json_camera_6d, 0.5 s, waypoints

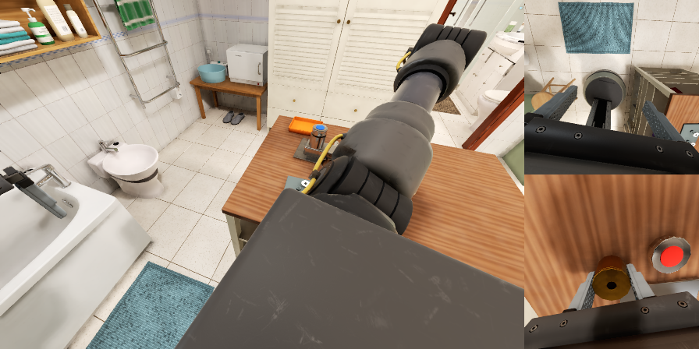R 500 -94 809, 0 70 72, -31 68 -66, 50. L -353 93 270, 0 70 72, 52 -61 60, 110. Base. Head -59 46. Camera 543, 0 -70 -72
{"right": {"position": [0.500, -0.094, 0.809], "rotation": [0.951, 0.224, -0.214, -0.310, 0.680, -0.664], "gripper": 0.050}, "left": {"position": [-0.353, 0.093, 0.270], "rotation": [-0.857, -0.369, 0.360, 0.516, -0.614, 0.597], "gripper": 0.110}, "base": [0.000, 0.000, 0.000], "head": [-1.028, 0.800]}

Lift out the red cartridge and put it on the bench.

{"right": {"position": [0.500, -0.098, 0.804], "rotation": [0.951, 0.224, -0.214, -0.310, 0.679, -0.665], "gripper": 0.066}, "left": {"position": [-0.354, 0.093, 0.270], "rotation": [-0.857, -0.369, 0.360, 0.516, -0.614, 0.597], "gripper": 0.110}, "base": [0.000, 0.000, 0.000], "head": [-1.028, 0.800]}
